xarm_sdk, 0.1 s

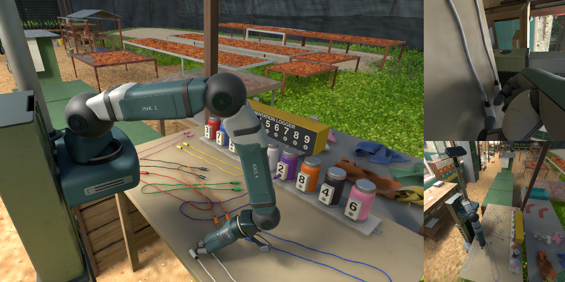R 294 -172 871, -2 65 -76, -100 -1 1, 12, tips 17 27 106, 17 65 108, 6 43 74. Base. Camera 5 -672 1540, 46 76 -46, 85 -52 0
arm.set_servo_cartesian([294.4, -172.3, 871.1, 179.2, 40.8, -89.8])
arm.set_gripper_position(108)
arm.move_thumb(17.1, 27.0, 106.3)
arm.move_index(17.4, 65.1, 107.9)
arm.move_middle(6.3, 43.2, 73.7)
base.move(0.0, 0.0, 0.0)

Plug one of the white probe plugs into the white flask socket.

arm.set_servo_cartesian([294.6, -172.5, 861.8, 179.2, 40.9, -89.9])
arm.set_gripper_position(71)
arm.move_thumb(18.1, 29.4, 106.3)
arm.move_index(18.4, 60.1, 107.9)
arm.move_middle(6.2, 43.0, 73.7)
base.move(0.1, 0.0, 0.0)
